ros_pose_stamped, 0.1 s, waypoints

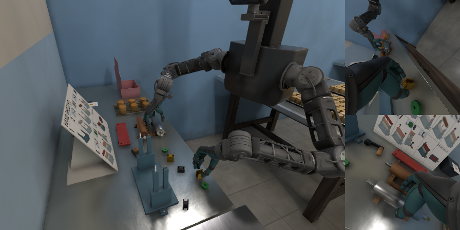R 460 -271 47, -24 9 -97, 91 -33 -25, 60, tips 15 9 124, 24 84 126, 6 85 125, -10 40 67. L 509 130 36, 39 -11 -91, 27 96 0, 34, tips 15 -22 124, 24 -71 125, 7 -72 125, -10 -40 66. Base. Camera 949 498 588, -54 -69 -48, -80 61 3
right_pose: {position: {x: 0.4599, y: -0.2714, z: 0.0474}, orientation: {x: -0.812, y: -0.570, z: 0.074, w: 0.104}}
right_gripper: {position: 0.0602}
right_thumb: {thumb_x: 0.0150, thumb_y: 0.0093, thumb_z: 0.1243}
right_index: {index_x: 0.0238, index_y: 0.0843, index_z: 0.1256}
right_middle: {middle_x: 0.0058, middle_y: 0.0847, middle_z: 0.1254}
right_ring: {ring_x: -0.0099, ring_y: 0.0403, ring_z: 0.0665}
left_pose: {position: {x: 0.5088, y: 0.1300, z: 0.0365}, orientation: {x: 0.135, y: 0.969, z: -0.027, w: 0.206}}
left_gripper: {position: 0.0341}
left_thumb: {thumb_x: 0.0147, thumb_y: -0.0224, thumb_z: 0.1243}
left_index: {index_x: 0.0236, index_y: -0.0713, index_z: 0.1252}
left_middle: {middle_x: 0.0067, middle_y: -0.0716, middle_z: 0.1249}
left_ring: {ring_x: -0.0101, ring_y: -0.0402, ring_z: 0.0661}
base: {forward: 0.0000, left: 0.0000, turn_left: 0.000}

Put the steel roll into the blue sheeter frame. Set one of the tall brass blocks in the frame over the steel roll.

right_pose: {position: {x: 0.4572, y: -0.2704, z: 0.0374}, orientation: {x: -0.812, y: -0.570, z: 0.073, w: 0.104}}
right_gripper: {position: 0.0379}
right_thumb: {thumb_x: 0.0150, thumb_y: 0.0216, thumb_z: 0.1243}
right_index: {index_x: 0.0238, index_y: 0.0725, index_z: 0.1256}
right_middle: {middle_x: 0.0064, middle_y: 0.0723, middle_z: 0.1254}
right_ring: {ring_x: -0.0099, ring_y: 0.0402, ring_z: 0.0667}
left_pose: {position: {x: 0.5088, y: 0.1302, z: 0.0267}, orientation: {x: 0.138, y: 0.968, z: -0.033, w: 0.207}}
left_gripper: {position: 0.0123}
left_thumb: {thumb_x: 0.0148, thumb_y: -0.0347, thumb_z: 0.1243}
left_index: {index_x: 0.0236, index_y: -0.0595, index_z: 0.1253}
left_middle: {middle_x: 0.0068, middle_y: -0.0603, middle_z: 0.1249}
left_ring: {ring_x: -0.0101, ring_y: -0.0402, ring_z: 0.0659}
base: {forward: -0.0002, left: 0.0000, turn_left: 0.000}
